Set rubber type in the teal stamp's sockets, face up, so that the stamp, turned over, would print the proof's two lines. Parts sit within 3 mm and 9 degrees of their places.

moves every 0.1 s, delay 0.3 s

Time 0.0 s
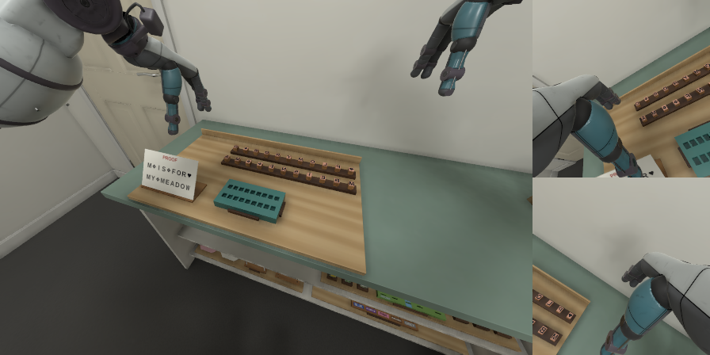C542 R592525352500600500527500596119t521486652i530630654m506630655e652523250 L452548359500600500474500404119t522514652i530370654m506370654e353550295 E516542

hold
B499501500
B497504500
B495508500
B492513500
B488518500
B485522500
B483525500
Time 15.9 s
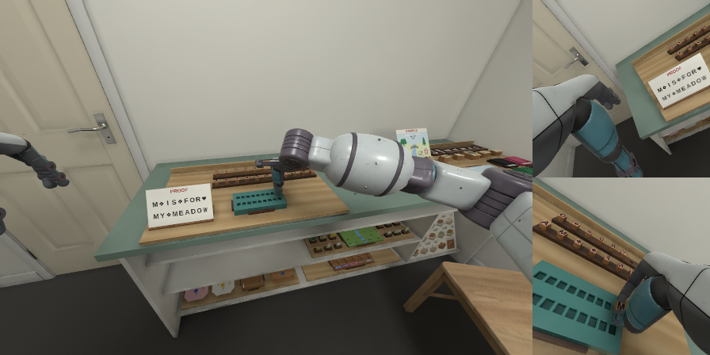C531 R514599387499600508489491599006t522539653i524574654m509556578e625559318 L390553312500600500528500404119t522514652i530370654m506370654e339555205 E484531

Rt500499500i500499500
R500501500i500501500
Rt500499500
Rt500499500i500501500
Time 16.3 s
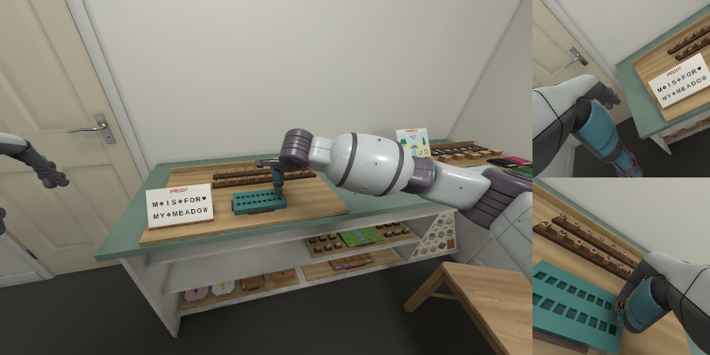C531 R513599387499600509489491599006t522539653i524575654m509556578e625559318 L390553312500600500528500404119t522514652i530370654m506370654e339555205 E484531

R500499500i500501500
R500498500t500497500i499503500
R500496500t500498500
R500491500i499503500m500498503
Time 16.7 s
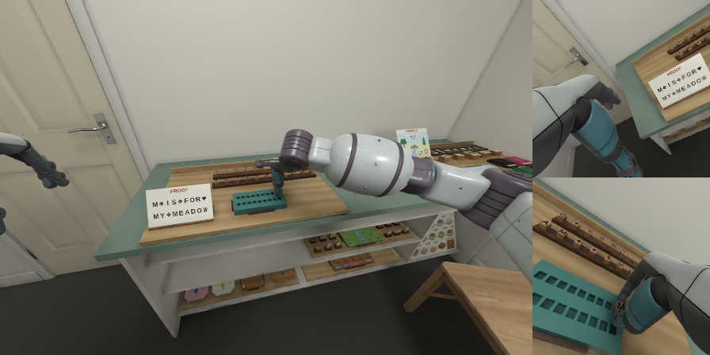C531 R514599387499600509489491599009t521537653i524576654m509556578e625559318 L390553312500600500528500404119t522514652i530370654m506370654e339555205 E484531

R498486501i500502500m500499505
R490484508i500502500m500499510e490492508
R481486516e478492515
R470490524i500501500m500500505e468496520
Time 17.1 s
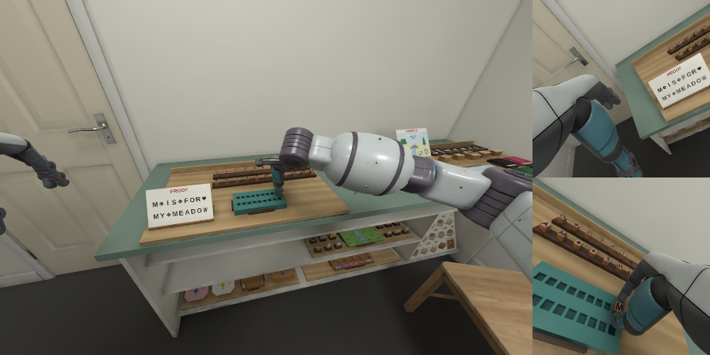C531 R513597387499600508489491599012t521535653i523579655m509555579e625559318 L390553312500600500528500404119t522514652i530370654m506370654e338555205 E484531

R464494530m500500503e461499522
R461498533m500500503e457500522
R461500533e456500520
R461503531m500500503e457501517
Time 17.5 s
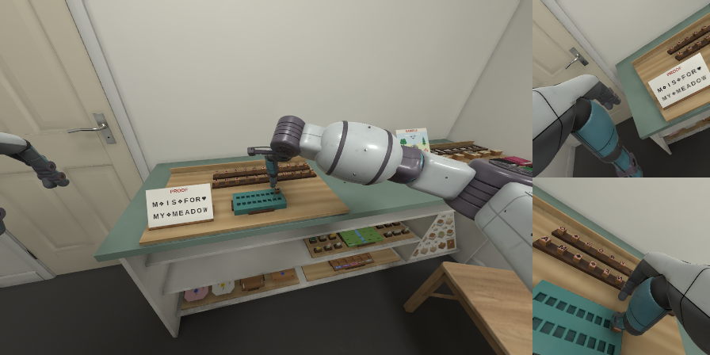C531 R506591393499600508489492599013t521535653i523581655m509554588e617556323 L390553312499600500528500404119t522514652i530370654m506370654e338555205 E484531

R464505529e460502514
R472510523e468504510
R480513517e478506506
R490515509e490507502
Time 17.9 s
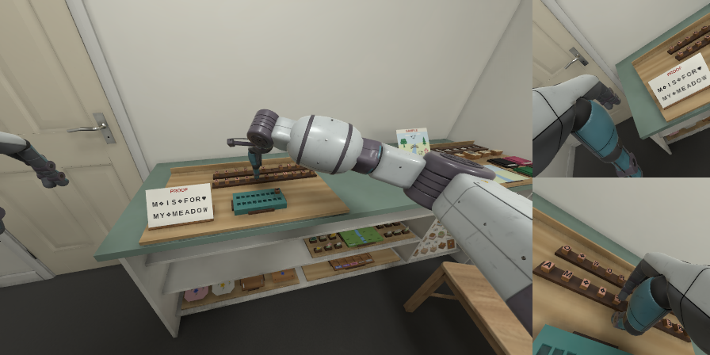C531 R489591408499600507489493599013t521535653i523582655m509554592e595556333 L390553312499600500528500404119t522514652i530370654m506370654e339555205 E484531

R497516503
R501516500
R501514500
R500509500
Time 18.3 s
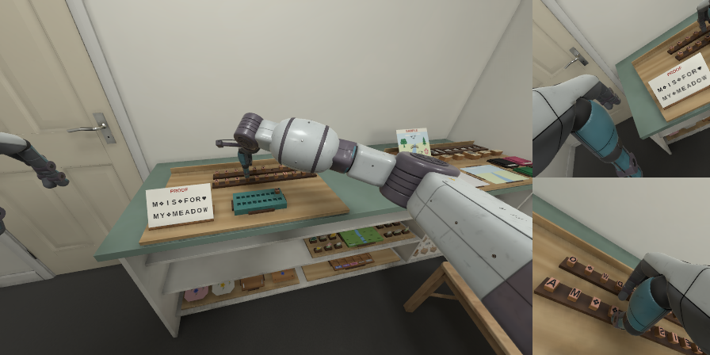C531 R481596414499600508489492599013t521535653i523582655m509554593e589558334 L390553312499600500528500404119t522514652i530370654m506370654e339555205 E484531

hold
hold
hold
Rt500501500
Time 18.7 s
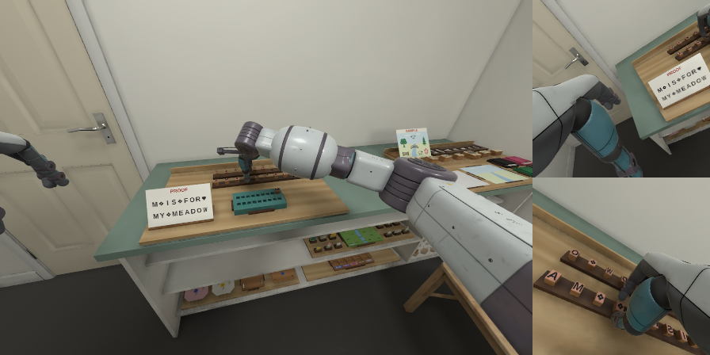C531 R482601414499600508489492599013t521535653i523582655m509554593e589560334 L390553312499600500528500404119t522514652i530370654m506370654e338555205 E484531

Rt500504500i500496500
hold
Rt500504500i500496500
Rt500503500i500496500
Rt500503500i500496500
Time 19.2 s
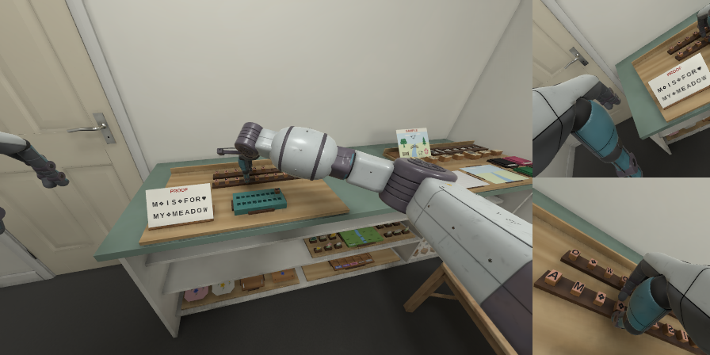C531 R481601414499600508489492599008t521538653i523579655m509554593e589560334 L390553312500600500528500404119t522514652i530370654m506370654e339555205 E484531

Rt500501500i500499500
Rt501504499i501496499m500500498
Rt501508497i502492497m500499496
Rt501509497i502491497
Rt500510497i501490497m500500496
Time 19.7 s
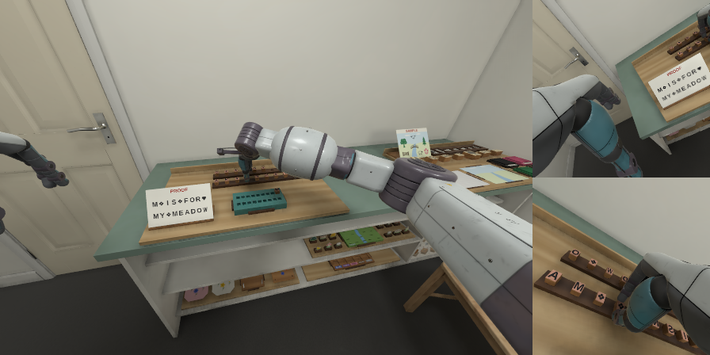C531 R481601414499600508489492599006t521539653i523577655m509554593e589560334 L390553312500600500528500404119t522514652i530370654m506370654e339555205 E484531

R500496500m500500496
R501490499t501510498m500500496
R504481496m500500496
R509475491e510487499
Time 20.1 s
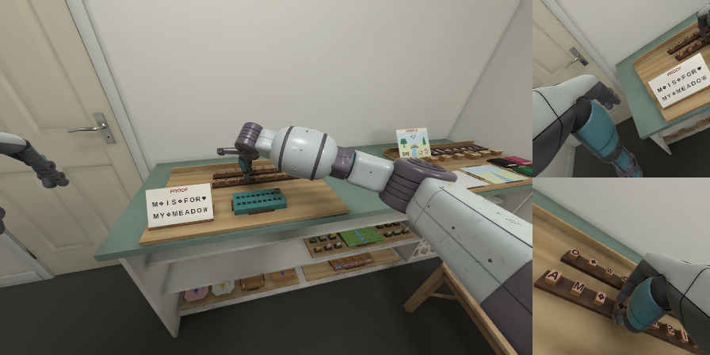C531 R482601414499600508489492599004t521540652i524576654m509553588e589560334 L390553312500600500528500404119t522514652i530370654m506370654e339555205 E484531

R519474481m500500496e523486495
R529478471e534489490
R536487464e542496485
R538494463m500501498e544498482
